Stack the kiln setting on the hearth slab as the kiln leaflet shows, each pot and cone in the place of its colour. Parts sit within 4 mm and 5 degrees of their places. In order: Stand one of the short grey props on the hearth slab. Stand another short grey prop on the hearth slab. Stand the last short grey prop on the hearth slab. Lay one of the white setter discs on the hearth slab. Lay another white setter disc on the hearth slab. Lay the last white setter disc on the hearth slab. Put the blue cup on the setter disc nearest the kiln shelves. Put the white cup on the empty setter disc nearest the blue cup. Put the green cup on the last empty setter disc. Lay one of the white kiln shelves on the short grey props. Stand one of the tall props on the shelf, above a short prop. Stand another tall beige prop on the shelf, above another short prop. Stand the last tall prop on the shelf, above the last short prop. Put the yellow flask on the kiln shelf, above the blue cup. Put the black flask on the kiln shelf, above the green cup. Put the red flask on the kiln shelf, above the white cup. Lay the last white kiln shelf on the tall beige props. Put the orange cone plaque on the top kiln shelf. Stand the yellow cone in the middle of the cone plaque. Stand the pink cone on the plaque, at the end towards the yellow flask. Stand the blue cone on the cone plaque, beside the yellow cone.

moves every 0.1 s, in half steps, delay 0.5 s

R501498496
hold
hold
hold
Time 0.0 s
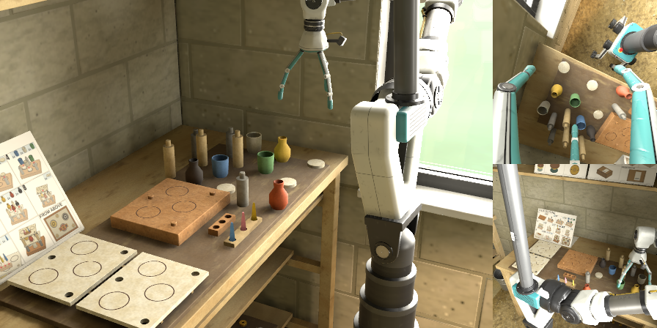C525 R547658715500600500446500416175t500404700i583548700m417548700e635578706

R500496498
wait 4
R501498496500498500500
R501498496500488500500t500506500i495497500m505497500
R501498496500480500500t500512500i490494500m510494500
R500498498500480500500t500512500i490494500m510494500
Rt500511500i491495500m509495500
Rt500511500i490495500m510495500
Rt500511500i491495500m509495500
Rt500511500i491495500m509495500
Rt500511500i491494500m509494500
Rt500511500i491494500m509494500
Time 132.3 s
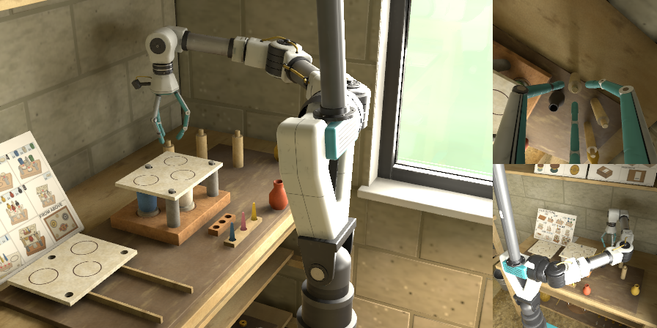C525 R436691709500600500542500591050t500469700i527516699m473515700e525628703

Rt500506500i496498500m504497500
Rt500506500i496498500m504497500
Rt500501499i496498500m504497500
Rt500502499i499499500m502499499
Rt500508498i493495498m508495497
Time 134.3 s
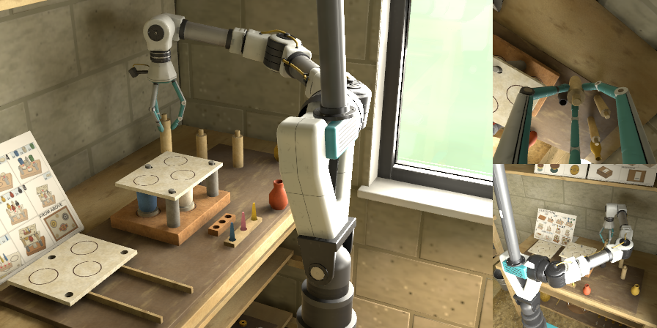C525 R435672700499600500542501591028t500482699i519512699m482511699e522617701

R484484361e452476469
R488496383e459488475
R492506412
R496508446
hold
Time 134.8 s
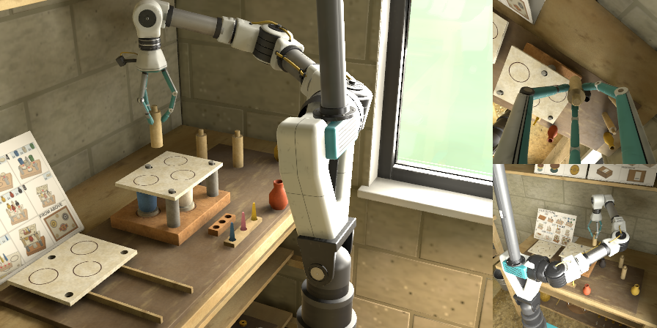C525 R432660675500600500542500591028t500482699i519512699m482511699e514610696

hold
hold
hold
hold
hold
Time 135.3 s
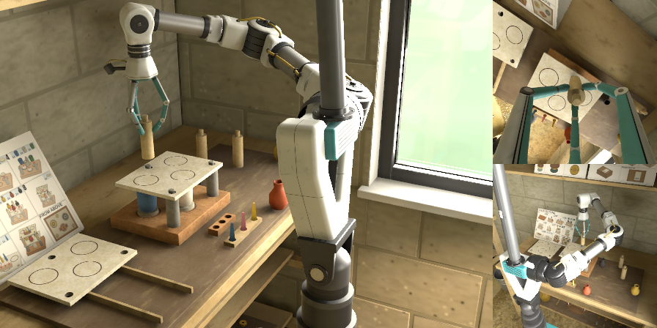C525 R429661656500600500542500591028t500482699i519512699m482511699e508609692

R501508494502500500500m518490493
R503518492504500500500
R503526490
R501524492504498502500
R501520494i482490493m517490494
R502518496
hold
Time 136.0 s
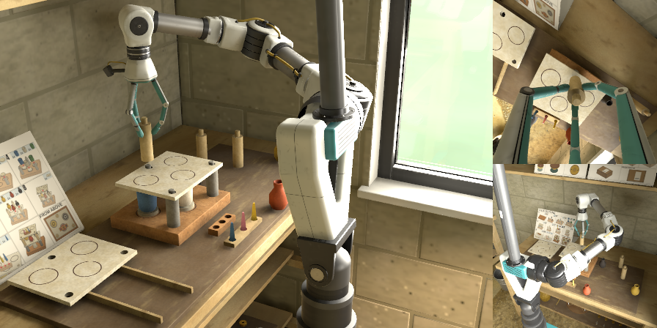C525 R429662655500600500542500591028t500482699i519512699m483511699e508609692

hold
hold
R502498498
hold
hold
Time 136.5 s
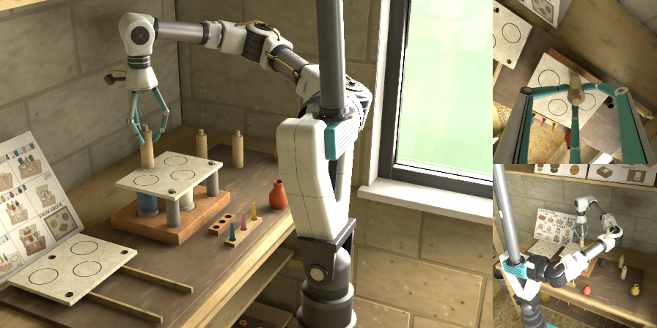C525 R429667654499600502541498591028t500482699i519512699m482511699e508611692

Rt500506498i491495497m509495497
Rt500501500i500500501m500500501
Rt500499500i501500500m499500500
Rt500498500i501501500m499501500
Ri501501499m498501499
Rt500498500i502501500m498501500
Rt500491500i506503500m494503500
Rm494503500
Ri503501500
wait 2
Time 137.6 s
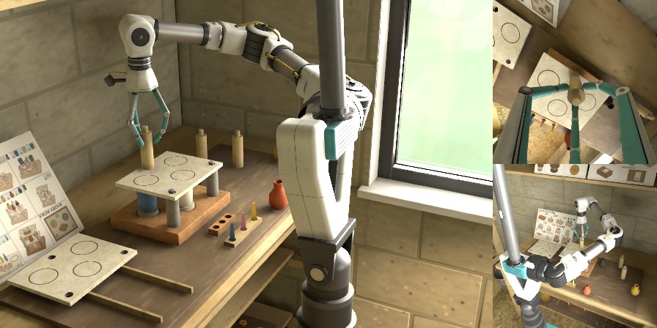C525 R429667655499600502541499591034t500479699i522513699m480512699e508611692

hold
R502476496t500499500m499500500
R506454499
R525426509500502500500
R551412522500506500500e548448513
R579404537500508498500e575442523
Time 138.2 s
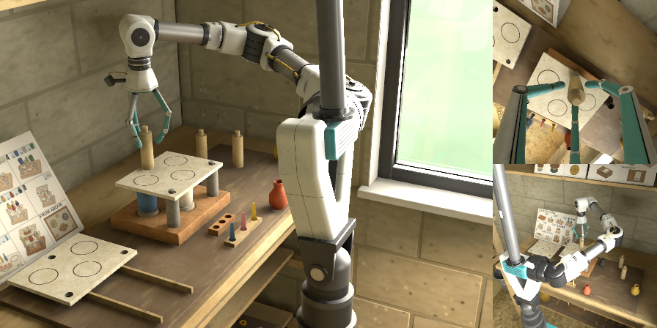C525 R429667655499600502541499591048t500470699i527515699m474515699e508611692

R598406545500508498500e596436527
R607410550500508498500i501500500e612436527
R609418556500508500500e616446525
R608428564500510500500e616464525
R608442576500510498500e617476523
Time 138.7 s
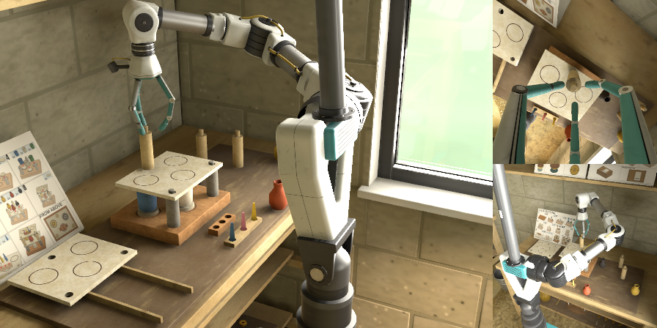C525 R435655658499600502543499590049t500469699i527515699m473515699e514604694

R603464591498510498500e616498525
R596484602498510498500e610518525
R587506609500508498500e600538527
R578524616500508498500e589546524
R566540617500508498500e581552521
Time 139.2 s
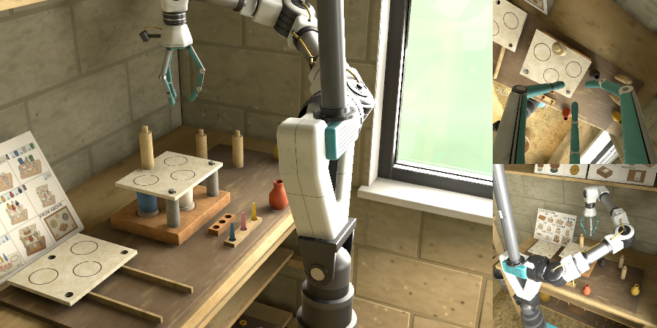C525 R456639670499600502549499587050t500469699i527515699m473515699e536594699

R560552620500510498500e577554517
R554560619500510500500e566554514
R550564619502510500500e559546509
R550566617502510500500
R549572613502510500500
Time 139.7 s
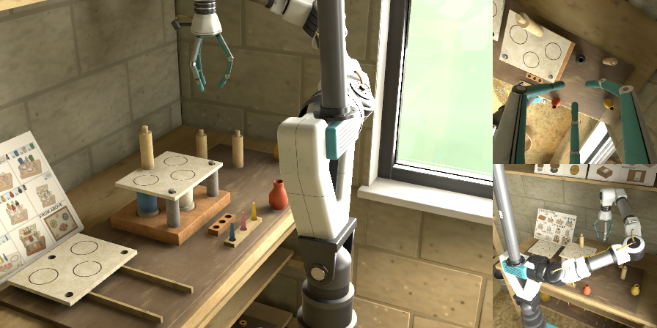C525 R473640692500600500554500584050t500469699i527515699m473515699e556600703

R542586602500508500500
R536602586500508500500
R527616559502506500500
R518622536502506500500
R510608515
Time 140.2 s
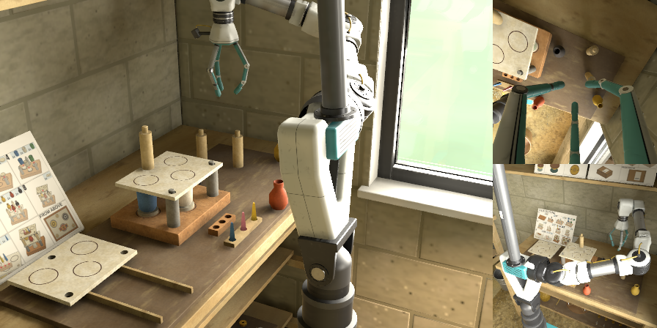C525 R483653716500600500560500580050t500469699i527515699m473515699e567609705

R505584505
R502552500
hold
hold
hold
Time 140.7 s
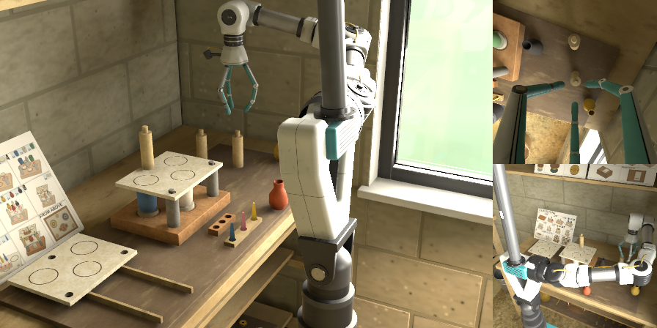C525 R488676728500600500563500578050t500469699i528515699m473515699e574618706

hold
hold
hold
R503516494
R507540491500502500500e510506497
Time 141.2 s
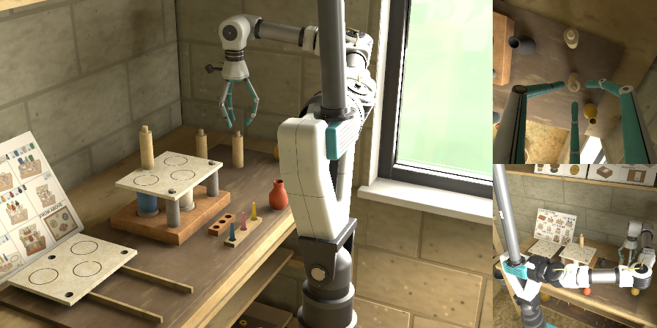C525 R489683729500600500563500577050t500469699i528515699m473515699e575620706

R507568491
R505582493
R502574496
R502558496t500502500i498499500m502499500
R500532496t500504500i496498500m504498500
R502516496t500504500i496498500
Rt500504500i496498500m504498500
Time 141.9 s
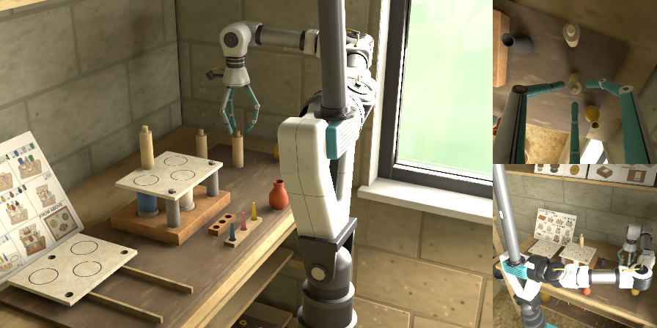C525 R489691728500600500564500577050t500469699i528515699m473515699e576621706

Rt500504500i496498500m504498500
Rt500504500i496498500m504498500
Rt500504500i496498500m504498500
Rt500504500i496498500m503498500
Rt500504500i500501500m504498500
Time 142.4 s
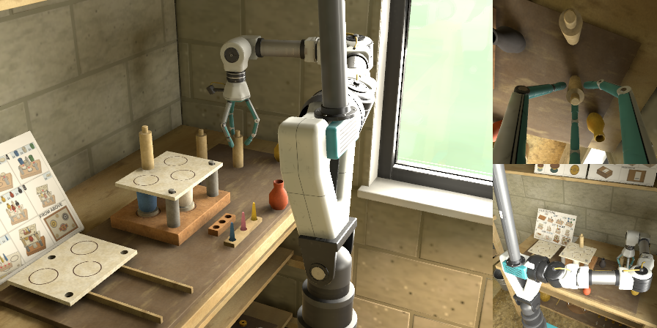C525 R489699728500600500564500577040t500474699i523513699m477513699e576623706

Rt500504499i494497498m505497498
Rt500508497i487492496m512493496
R500486496t500508497i487492496
R499468494
R496440482t500508498
R492414465m512493496
R487398441t500509497i487492495m513493495
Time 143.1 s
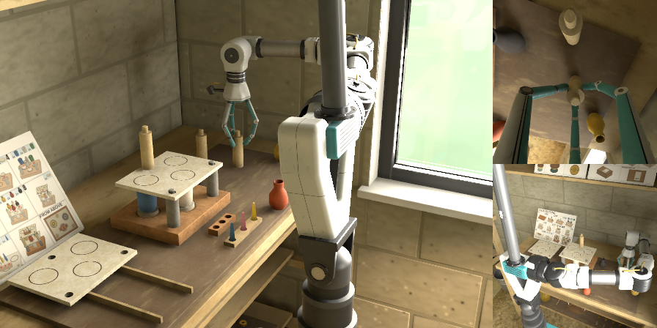C525 R489699728500600500564500577030t500479699i519511699m482511699e576623706

R483396419t500511497i485491495m515492495
R478404400t500512496i483490494m516491494
R475414388e476466499
R472426378
R469434375m516491494
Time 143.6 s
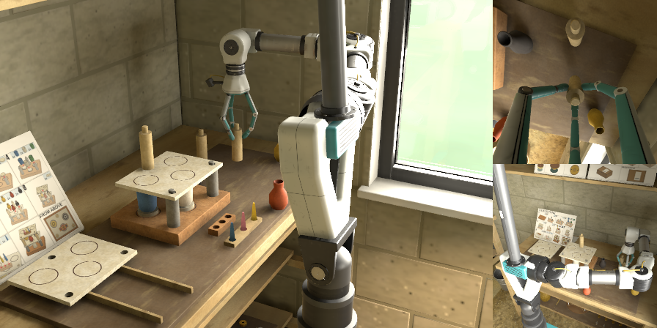C525 R488689724500600500564500577029t500479699i519511699m482510699e576621706

R471442371
R471448369
R471450369
R469454369
R469456369e439458493
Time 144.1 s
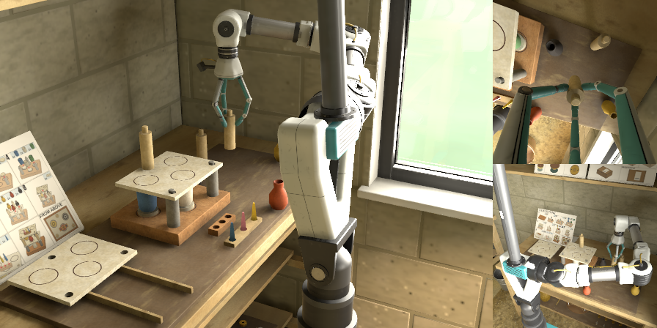C525 R483673703500600501564500577029t500480698i519511699m482510699e571615706

R471462371e436456489
R474472384
R481486406
R486496435
hold
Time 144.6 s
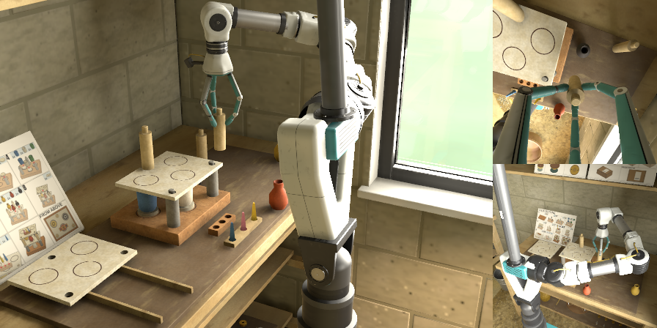C525 R477663678500600501564499577029t500480698i519511699m483511699e559607705

hold
hold
hold
hold
hold
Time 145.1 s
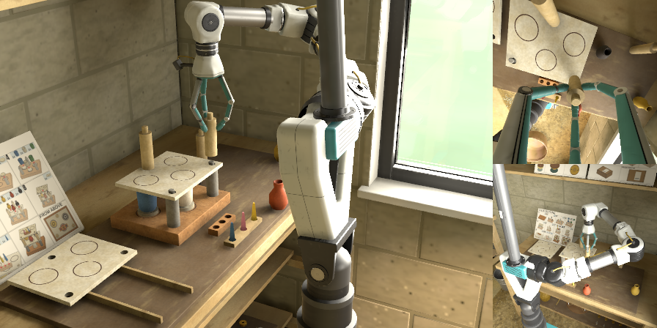C525 R473661661500600501564499577029t500480698i519511699m483511699e549601703

hold
R501508494502500500500
R501518492504500500500
R501524492506500499500
R501522494
R502520496
R502518496
R502512496
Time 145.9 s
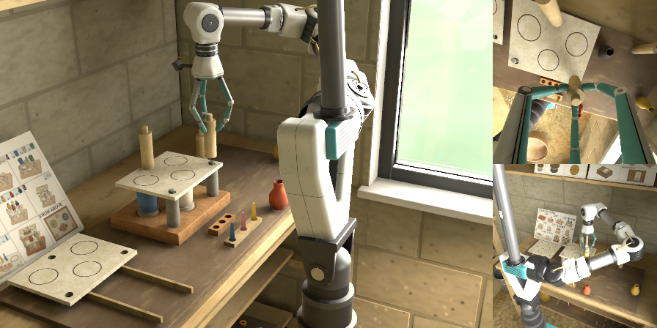C525 R473661660500600500564500577029t500480698i519511699m483511699e548602704

hold
hold
Rt500511497m517492494
hold
hold
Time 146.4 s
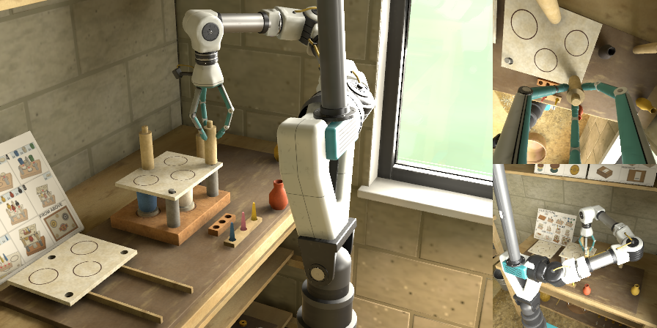C525 R473666660500600503564498577029t500480698i519511699m483511699e548603704

Rt500505499i491495497m508495497
Rt500500499i499500500m500499500
Rt500499500i501501500m499500500
Rt500499500i501501500m499501500
Rt500498500i501501500m498501500
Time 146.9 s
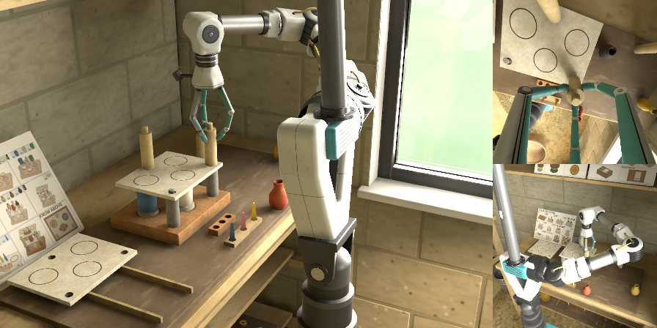C525 R473667660500600503564498577029t500479699i519511699m483511699e548603704

Rt500498500i502501500m498501500
Rt500493500i505503500m494503500
Rt500494501m494503500
hold
Rt500498501
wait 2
R502476498t500499500i501501500m499500500
R500452500
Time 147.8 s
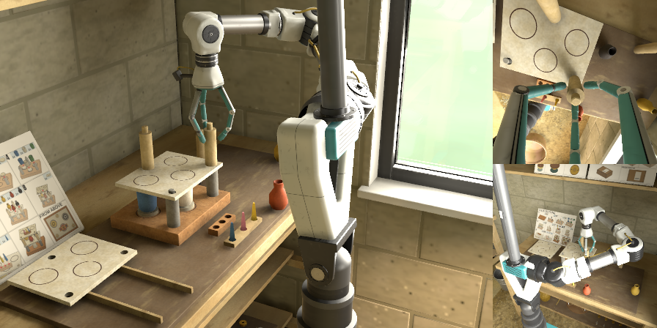C525 R473667660500600503564498577046t500471699i525515700m475515699e548603704

R498420514500506500500e509474493
R494408535500512500500e511474493
R486434570500518500500e520486498
R482476601498522500500
R480520623498524500500
R479546631498526500500
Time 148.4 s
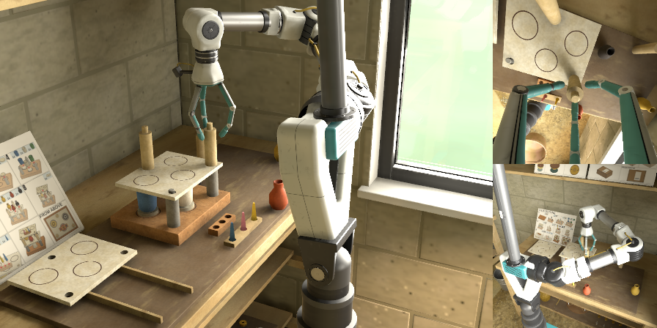C525 R473662660500600502564498576049t500469700i527516700m473515699e548601703

R479560631500528500500
R477562630502528500500
R477564630502528500500e505528507
R477564630502526502500e499526506
R477564630502526502500e493524505
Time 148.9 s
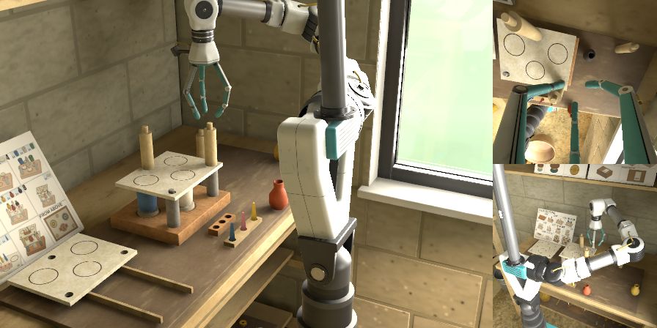C525 R469657679501600501575499566049t500469700i527516700m473515699e552603704

R479564629500526502500e482524504
R479562627500526502500
R480558621500526502500
R484548603502522502500
R487536578502516502500
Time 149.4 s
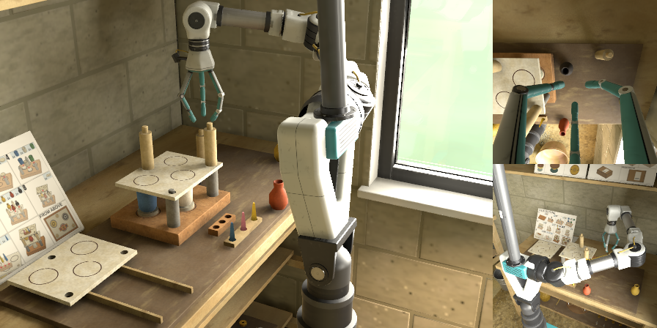C525 R464670705501600500586499551049t500469700i527516700m473515699e552608706

R491522547
R496510521502504502500
hold
hold
hold
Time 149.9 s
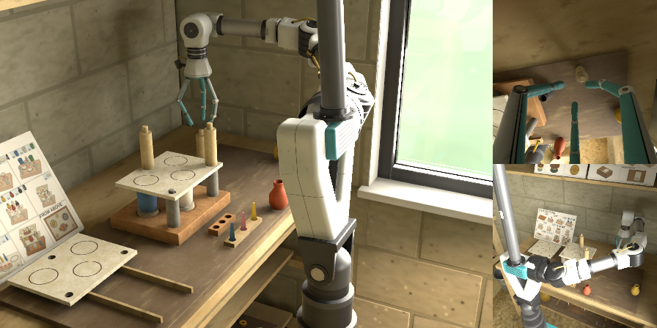C525 R460681728501600499593500537049t500469700i527516700m473515699e546612706

hold
hold
R504516498
R504538498502502500500
R506566497
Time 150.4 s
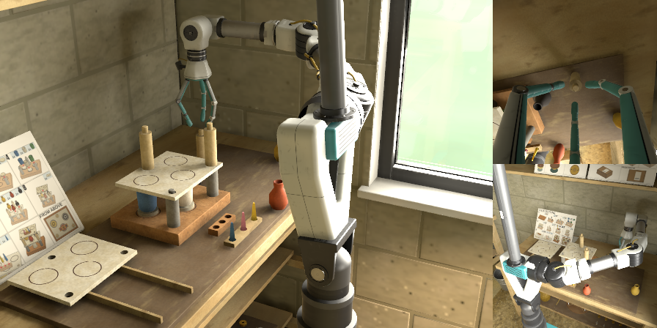C525 R460683731500600499594500535049t500469700i527516700m473515699e546613706

R504578498
R502572496
R502556496t500503500i498498500m502499500
R500532496t500505500i496497500m504498500
R502516498t500505500i496497500
Rt500505500i496498500m504498500
Rt500505500i496498500m504498500
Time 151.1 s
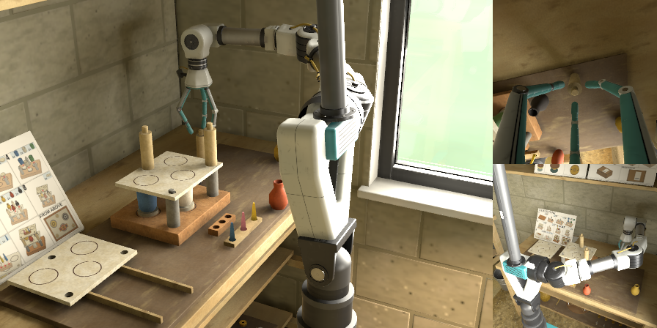C525 R460693732500600500594500534049t500469700i527516700m473515699e546617707

Rt500505500i496498500
Rt500505500i496498500m503498500
R502496496t500500499i496498500m504498500
Rt500502500i499499500m501499500
Rt500507498i493496498m507496498
